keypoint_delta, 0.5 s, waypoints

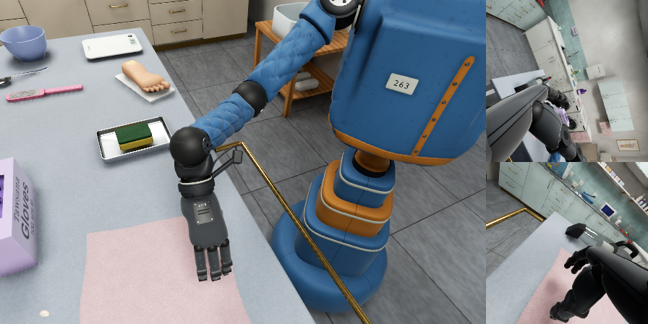R -27 572 303, 0 100 0, 29 0 -96, 74, tips 17 2 124, 28 92 124, 6 92 124, -17 92 121. L 386 127 262, -84 -16 51, 53 -39 75, 96, tips 17 13 122, 29 -106 123, 6 -107 125, -18 -107 121. Camera 1514, 4 72 69, 100 -5 0

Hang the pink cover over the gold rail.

R500541499498501505501501497t500499500i500500500m500500500r500500500 L500500500
